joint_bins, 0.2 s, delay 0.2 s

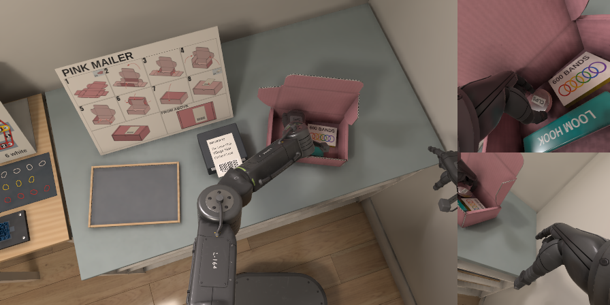R joints 62 85 -81 124 38 -42 58, 482 -335 974, 17 1 -99, 98 7 17, 61, tips 13 -11 103, 13 89 104, 5 37 62, -9 33 56, -18 33 50. L joints 64 5 -91 52 35 -48 64, 644 -17 824, 3 -1 -100, -99 12 -3, 27, tips 14 -12 105, 13 -66 106, 5 -38 53, -9 -36 47, -19 -36 42. Torso joints 771. Base. Camera 236 188 1888, 30 0 -95, 0 -100 0

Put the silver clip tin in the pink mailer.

128 128 128 128 128 128 128 192 128 128 128 128 128 128 128 128 128 128 128 128 128 128 128 128 128 128 128 128 128 128 38 128 128 128 128 128 128 128 128 128 128 128 128 128 128 128 128 128 128 128
